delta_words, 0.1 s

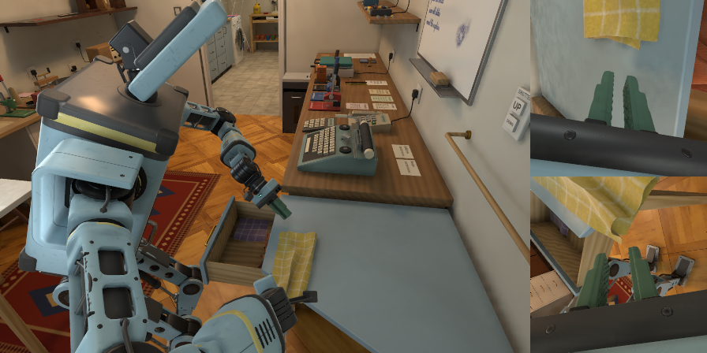R -10 687 492, -4 73 69, 38 64 -66, 23. L 45 679 802, 67 62 -41, -53 79 32, 12. Base. Camera 1459, -2 55 84, 100 4 0

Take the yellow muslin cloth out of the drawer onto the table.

R right 1 up 2 near 10 tipaway 1 cw 3 tipleft 1 open 10 L left 7 up 10 away 15 tipaway 0 B500500500
